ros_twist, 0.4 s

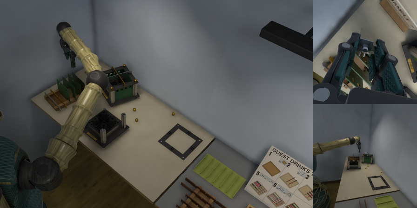R 997 -169 1015, 17 -4 -98, -23 -97 0, 27. Base. Camera -675 -596 2332, 69 -7 -72, -2 -100 8

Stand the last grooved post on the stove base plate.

twist: {linear: {x: -0.172, y: -0.129, z: 0.083}, angular: {x: 0.00, y: -0.02, z: -0.27}}
gripper: {position: 0.000}
cmd_vel: {linear: {x: 0.000, y: 0.000}, angular: {z: 0.000}}
